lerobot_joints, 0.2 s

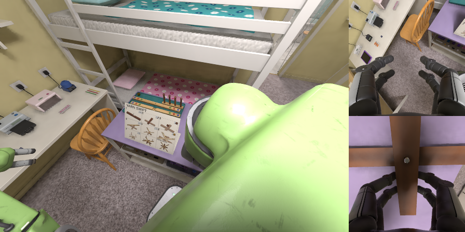R joints 84 28 36 13 26 -90 93, 139 -733 57, -1 -2 -100, -87 -50 1, 37, tips 18 -26 146, 18 27 146, -18 27 146, -18 -26 146. L joints 0 -8 87 60 48 -132 97, 600 194 448, 57 0 -82, -54 -75 -38, 56, tips 18 36 146, 18 -36 146, -18 -36 146, -18 36 146. Torso joints 783. Base. Head -50 52. Camera 80 -60 863, 39 -47 -79, -77 -64 0
{"right_j1.pos": 83.6, "right_j2.pos": 27.9, "right_j3.pos": 35.6, "right_j4.pos": 12.7, "right_j5.pos": 26.0, "right_j6.pos": -89.6, "right_j7.pos": 93.0, "right_grip.pos": 30, "right_thumb_x.pos": 18.4, "right_thumb_y.pos": -26.0, "right_thumb_z.pos": 146.0, "right_index_x.pos": 18.4, "right_index_y.pos": 27.3, "right_index_z.pos": 145.6, "right_middle_x.pos": -18.4, "right_middle_y.pos": 27.4, "right_middle_z.pos": 145.9, "right_ring_x.pos": -18.4, "right_ring_y.pos": -26.1, "right_ring_z.pos": 146.0, "left_j1.pos": -0.3, "left_j2.pos": -7.9, "left_j3.pos": 87.0, "left_j4.pos": 60.3, "left_j5.pos": 48.0, "left_j6.pos": -131.7, "left_j7.pos": 97.0, "left_grip.pos": 44, "left_thumb_x.pos": 18.4, "left_thumb_y.pos": 35.6, "left_thumb_z.pos": 146.3, "left_index_x.pos": 18.4, "left_index_y.pos": -36.0, "left_index_z.pos": 146.1, "left_middle_x.pos": -18.4, "left_middle_y.pos": -36.0, "left_middle_z.pos": 146.1, "left_ring_x.pos": -18.4, "left_ring_y.pos": 35.9, "left_ring_z.pos": 146.1, "t1.pos": 783.1, "forward.pos": 0.0, "left.pos": 0.0, "turn_left.pos": 0.0, "pan.pos": -50.2, "tilt.pos": 52.0}

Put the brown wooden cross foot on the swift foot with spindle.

{"right_j1.pos": 83.7, "right_j2.pos": 30.1, "right_j3.pos": 31.1, "right_j4.pos": 12.6, "right_j5.pos": 24.7, "right_j6.pos": -86.3, "right_j7.pos": 91.7, "right_grip.pos": 18, "right_thumb_x.pos": 18.4, "right_thumb_y.pos": -1.7, "right_thumb_z.pos": 136.8, "right_index_x.pos": 18.4, "right_index_y.pos": -9.5, "right_index_z.pos": 127.9, "right_middle_x.pos": -18.4, "right_middle_y.pos": -8.2, "right_middle_z.pos": 130.1, "right_ring_x.pos": -18.4, "right_ring_y.pos": 7.1, "right_ring_z.pos": 132.9, "left_j1.pos": -0.2, "left_j2.pos": -7.9, "left_j3.pos": 87.1, "left_j4.pos": 60.2, "left_j5.pos": 48.0, "left_j6.pos": -131.7, "left_j7.pos": 97.0, "left_grip.pos": 44, "left_thumb_x.pos": 18.4, "left_thumb_y.pos": 35.6, "left_thumb_z.pos": 146.3, "left_index_x.pos": 18.4, "left_index_y.pos": -36.3, "left_index_z.pos": 146.1, "left_middle_x.pos": -18.4, "left_middle_y.pos": -36.3, "left_middle_z.pos": 146.1, "left_ring_x.pos": -18.4, "left_ring_y.pos": 36.3, "left_ring_z.pos": 146.1, "t1.pos": 782.8, "forward.pos": -0.1, "left.pos": 0.0, "turn_left.pos": 0.0, "pan.pos": -50.2, "tilt.pos": 52.0}
